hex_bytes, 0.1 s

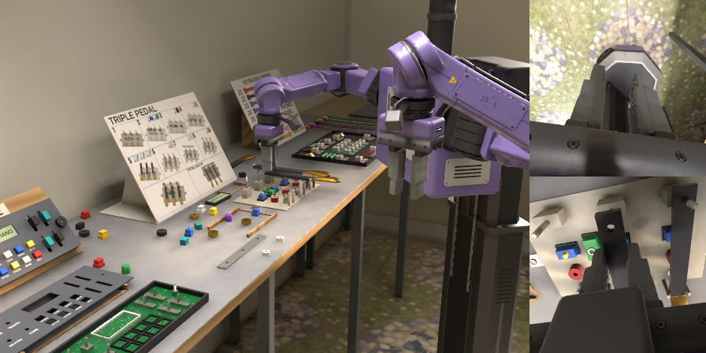R 12 514 1769, 0 100 0, 43 0 90, 21. L 235 332 1004, 0 100 0, -76 0 65, 27. Base. Camera 597, 0 30 96, 100 0 0

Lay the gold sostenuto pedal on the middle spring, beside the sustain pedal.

7FF809817800800800FFF800800800800800800B53800800800
